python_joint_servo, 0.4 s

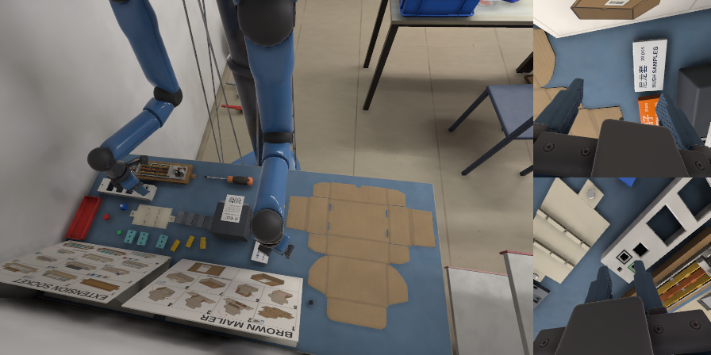R joints -3 1 103 0 -104 20, 437 -193 62, -1 1 -100, -29 -96 0, 31. L joints 25 -1 113 0 -112 -25, 388 360 107, 0 0 -100, 0 -100 0, 94. Torso joints 744. Base. Camera 503 496 921, -34 -30 -89, -50 86 -10
right.servo_j([-0.058, 0.014, 1.795, 0.007, -1.817, 0.349])
right.gripper.move(0.031)
left.servo_j([0.438, -0.015, 1.973, 0.000, -1.957, -0.438])
left.gripper.move(0.094)
torso.move(0.744)
base.move(0.000, 0.000, 0.000)

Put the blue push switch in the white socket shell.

right.servo_j([0.051, 0.204, 1.561, 0.004, -1.766, 0.706])
